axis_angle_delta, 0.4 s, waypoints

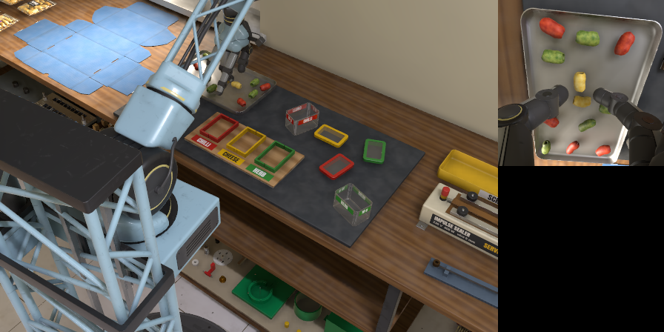R 795 237 81, 1 0 -100, -100 7 -1, 33, tips 0 -29 176, 30 124 157, 0 27 178, -30 125 157. Base. Camera -444 -563 1119, 61 37 -70, 52 -86 0

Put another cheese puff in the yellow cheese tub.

position: 0.0 0.1 -4.5; rotation: 0.11 -0.11 0.99 1.8; thumb: 0.0 0.0 0.0; index: 0.0 0.0 0.0; middle: 0.0 0.0 0.0; ring: 0.0 0.0 0.0
base: 0.0 0.0 0.0
